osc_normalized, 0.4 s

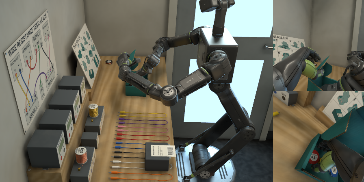R 488 -50 39, -1 -1 -100, 100 -7 -1, 65, tips 15 6 124, 21 87 125, 4 87 125, -13 87 122, -27 88 110. L 530 -54 239, -35 -81 -47, -56 59 -59, 34, tips 15 -23 124, 21 -71 125, 4 -72 125, -13 -72 122, -28 -74 109. Base. Camera 449 1630 1051, 2 -85 -53, -100 -3 0

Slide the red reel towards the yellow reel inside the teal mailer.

[-0.002, 0.004, -0.051, 0.000, 0.000, 0.000, -0.36, 0.000, 0.000, 0.000, 0.000, 0.000, 0.000, 0.000, 0.000, 0.000, 0.000, 0.000, 0.000, 0.000, 0.000, 0.000, 0.000, 0.000, 0.000, 0.000, 0.000, 0.000, 0.30, 0.000, 0.003, 0.007, 0.000, 0.000, 0.000, 0.000, 0.000, 0.000, 0.000, 0.000, 0.000, 0.000, 0.000, 0.000, 0.000, 0.000, 0.000]
